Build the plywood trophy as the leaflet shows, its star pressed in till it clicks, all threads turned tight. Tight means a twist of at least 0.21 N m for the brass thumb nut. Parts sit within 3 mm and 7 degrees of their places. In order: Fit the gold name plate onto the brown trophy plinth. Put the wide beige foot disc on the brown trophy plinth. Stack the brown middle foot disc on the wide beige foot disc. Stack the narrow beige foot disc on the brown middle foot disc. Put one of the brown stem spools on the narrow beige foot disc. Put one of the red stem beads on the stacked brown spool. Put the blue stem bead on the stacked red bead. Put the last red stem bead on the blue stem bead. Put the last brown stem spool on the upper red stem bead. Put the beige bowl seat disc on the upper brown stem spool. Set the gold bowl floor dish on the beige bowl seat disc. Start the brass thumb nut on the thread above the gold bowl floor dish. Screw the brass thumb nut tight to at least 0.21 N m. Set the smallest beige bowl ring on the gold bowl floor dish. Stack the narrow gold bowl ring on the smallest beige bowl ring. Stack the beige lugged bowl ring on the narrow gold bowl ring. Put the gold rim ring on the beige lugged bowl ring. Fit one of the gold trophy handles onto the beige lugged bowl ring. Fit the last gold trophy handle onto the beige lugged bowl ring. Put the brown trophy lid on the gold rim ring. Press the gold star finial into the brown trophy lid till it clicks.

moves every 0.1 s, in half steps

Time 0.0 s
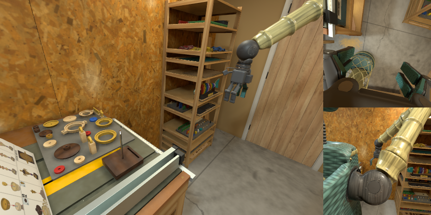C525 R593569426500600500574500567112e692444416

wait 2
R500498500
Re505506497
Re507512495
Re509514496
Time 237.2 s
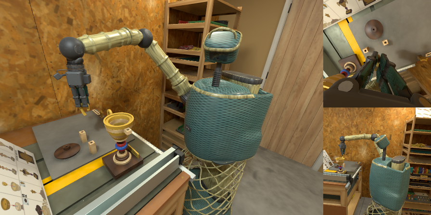C525 R409573407499600499485500599008e469502511

R534472475500462500500e496504499
R534476475500462500500e497504497
R537476473500462500500
R539476474500462500500
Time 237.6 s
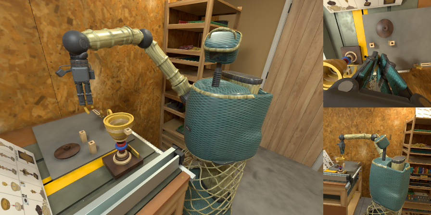C525 R416567401499600499457500590008e468502510

R539478474500462500500
R537480473500462500500
R537482473500460500500e493506492
R539482474500460498500e492508492
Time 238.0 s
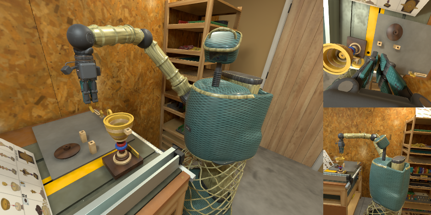C525 R425563395499600499432500574008e468502509

R539482474500462498500e494506490
R539482472498462500500
R539484472498462500500
R541484474500462500500
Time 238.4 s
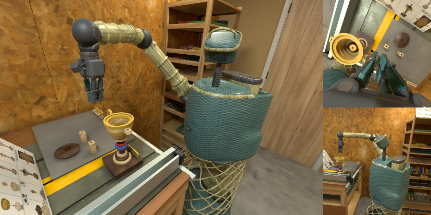C525 R432559390500600498416501554008e468503506

R539486474500462500500
R539488472500462500500e493506484
R541488470500462500500e492508482
R541488472500462500500e496508481
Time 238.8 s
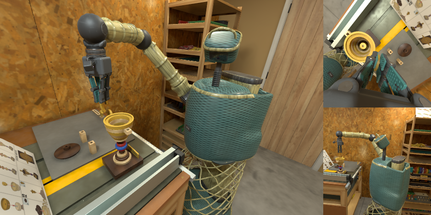C525 R442556383500600499403500524008e467504502

R541488472498462500500e498506481
R541488472498462500500e496506481
R541492472500462500500e495506476
R539496472500462500500
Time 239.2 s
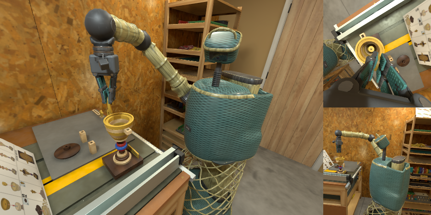C525 R451554377500600498400500495008e466505498

R541496470500462500500
R541496470500462500500
R541498470500462500500
R541502472500462500500e491514475
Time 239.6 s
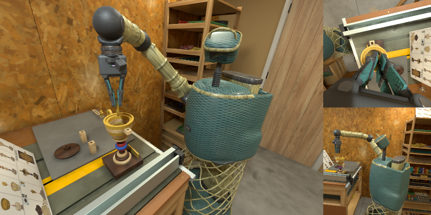C525 R460553371501600498406500467008e466506492

R541508472498460498500
R541516472498460498500
R539524472500462500500
R536542475500466500500
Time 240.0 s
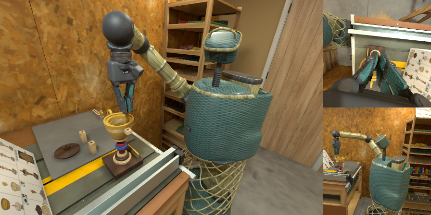C525 R468558365502600499420501441008e464510486

R531556478500472500500e480526479
R517552487498482500500
R507536495
R504516501500498500500
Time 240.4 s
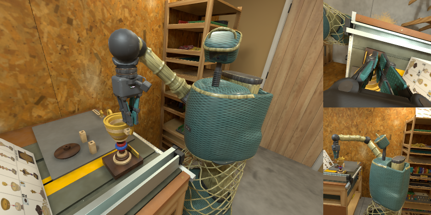C525 R472567363502600498427500432008e461514483

hold
hold
hold
hold
hold
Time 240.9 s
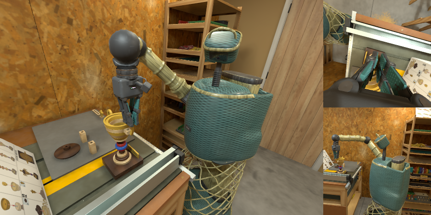C525 R472568362502600499427500432008e461514483

R500504500502502500500
R500506500502504498500
R502510498502502498500
R502512498
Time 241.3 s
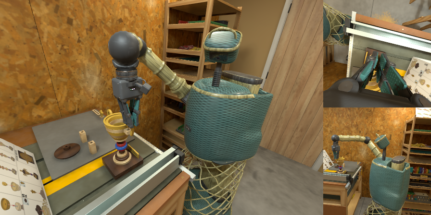C525 R472569362503600500426502433008e461514482

R502514500502502500500
R500510500
R500506500500500500500
hold
